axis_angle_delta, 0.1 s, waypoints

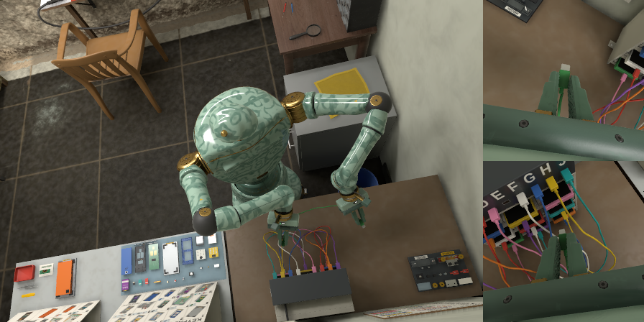R 496 -80 228, 51 -39 -77, -60 -80 0, 11. L 572 217 192, 65 -3 -76, -5 -100 -1, 14. Base. Camera 727 -106 1577, -41 3 -91, 48 86 -18

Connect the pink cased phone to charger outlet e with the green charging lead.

right position: 2.8 -2.4 -0.1; rotation: 0.02 -0.01 1.00 9.4; gripper: 0.0
left position: 0.4 -4.2 1.5; rotation: 0.00 0.00 -1.00 9.3; gripper: 0.0
base: 0.0 0.0 0.0
